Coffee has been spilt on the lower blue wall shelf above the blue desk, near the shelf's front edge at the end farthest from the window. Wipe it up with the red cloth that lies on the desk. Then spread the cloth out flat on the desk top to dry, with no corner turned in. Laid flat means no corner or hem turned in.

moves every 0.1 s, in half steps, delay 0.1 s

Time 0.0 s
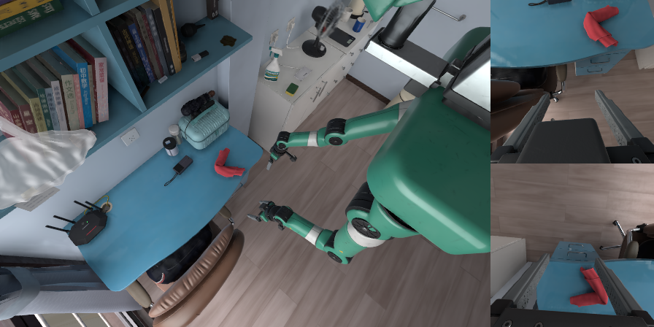C564 R559781383500600500433500425080e600677369 L532781320464588532567500574080e590690267

hold
R500498524510490499500 L494496503
R500496559527474497500 L486490505501498501500
R495484605547452495500 L473480511504496504500
R482468638564432493500 L465474515505494506500
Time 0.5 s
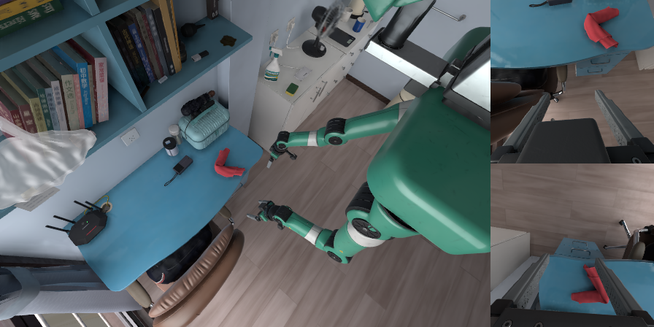C564 R559781389500600509440507420080e600677369 L530780320464587532566500575080e590690267

R463446655574420492500 L461470517505494506500
R444426656580416490500 L458468516505494506500
R418408636581416494500 L460468515505494506500
R393394611578416500500 L461470514505494506500
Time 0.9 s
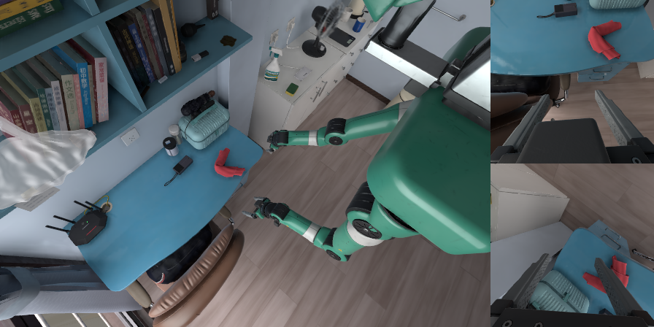C564 R553772415492588547481545413080e601677369 L524775323460585534564500577080e589691269

R372386576572416505500 L464470511505494506500
R358382545569414508500 L466472510
R353376514566412507500 L467472508503496506500
R353372487566412507500 L467472508503496506500
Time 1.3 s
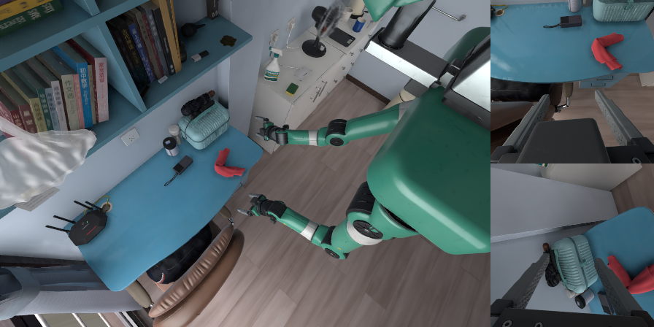C564 R531753428460562567518577439080e602678369 L517769325456583535561499579080e588691270

R362372461565412506500 L467470505504494507500
R369376436561414507500 L466468507505494506500
R382376412555416510500 L463466507505494506500
R396374394550418514500 L460464507505494506500
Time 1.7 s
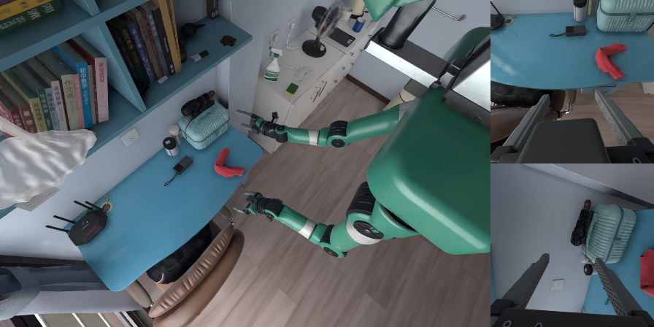C564 R507732421426537556535593486080e603680368 L512764326452580535559500581080e587691272

R415372380550418517500 L460462504504494507500
R434372368552418515500 L460462504504494507500
R459376359560418513500 L460460504504494507500
R483386351568418509500 L459458502505494509500
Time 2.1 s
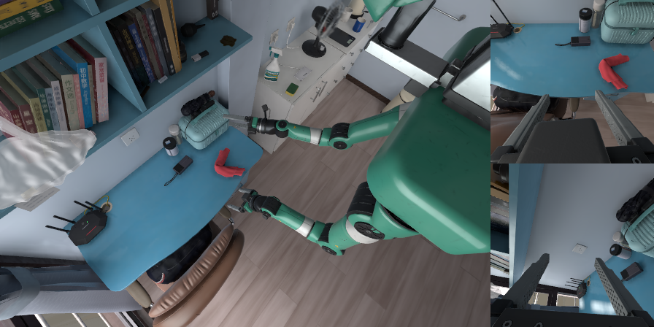C564 R493711401404518523524593529080e606682367 L505758327448577536556500583080e586692273

R509402349578418505500 L457454501505494509500
R531426353585420501500 L455452501505492509500
R555458367589424494500 L453450499505492509500
R574490385593428489500 L455448498505492509500
